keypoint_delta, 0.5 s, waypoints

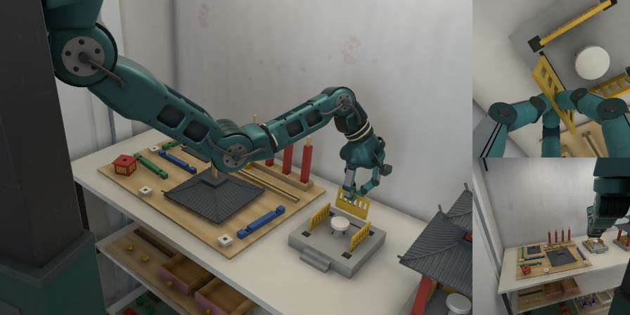R 300 611 907, 2 100 1, -98 2 21, 1, tips 0 -6 154, 12 7 151, -6 3 154. Base. Camera 732, 1 50 87, 100 -2 0

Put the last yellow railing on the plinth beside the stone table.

R500522500496500501505500500t500513493i489493493m516490489 B500500500
